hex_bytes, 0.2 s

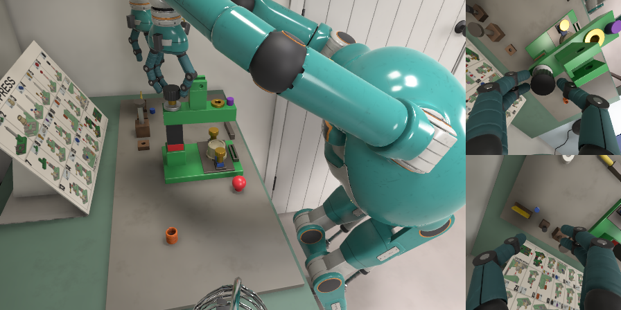R -234 392 960, 0 100 0, 76 0 -65, 55, tips 0 -37 145, 12 35 147, -12 36 146. L -123 355 714, 1 100 1, 90 -1 -44, 42, tips 0 30 146, 12 -29 147, -12 -29 146. Base. Camera 599, 3 61 80, 100 -5 0

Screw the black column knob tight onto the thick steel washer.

8008008008008008008F88008008008008008008008008007F78107FF7FF80086FBD38007BE80080083C800800836800800800800
